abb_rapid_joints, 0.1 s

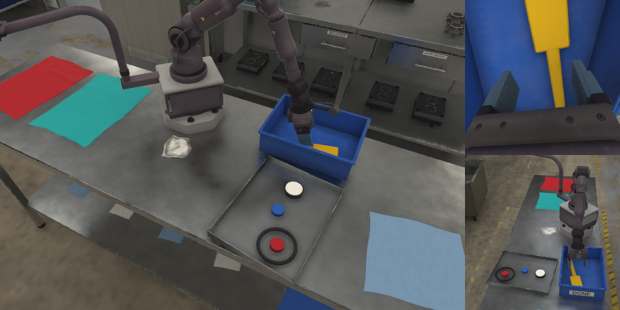R joints -46 46 0 109 27 9 141, 299 320 919, 16 25 -95, 85 -52 0, 76. Camera 998 -154 1664, -66 20 -73, 30 95 -1
MoveAbsJ [-45.6,46.0,-0.3,109.3,26.6,8.7,141.3], vmax, fine, tool0;
g_MoveTo 76.0;

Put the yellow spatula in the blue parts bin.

MoveAbsJ [-43.9,49.8,1.5,108.0,26.9,6.1,139.9], vmax, fine, tool0;
